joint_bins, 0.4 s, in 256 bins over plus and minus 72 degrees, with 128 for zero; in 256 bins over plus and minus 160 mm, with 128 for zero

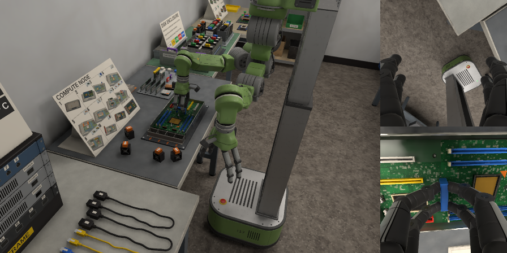R joints -42 2 49 52 140 123 90, 427 134 54, 0 7 -100, 0 100 7, 5, tips 18 -9 146, 18 11 146, -18 11 146, -18 -10 146. L joints 85 -18 86 47 66 -154 125, 115 607 179, 0 0 -100, 81 -58 0, 126, tips 18 74 147, 18 -74 147, -18 -74 147, -18 74 147. Torso joints 736. Base. Camera -8 1360 863, 24 -78 -58, -94 -33 4

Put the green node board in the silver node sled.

128 129 126 128 130 125 129 0 128 128 128 128 128 128 128 128 128 128 128 128 128 128 128 128 128 128 128 255 128 128 128 128 128 128 128 128 128 128 128 128 128 128 128 128
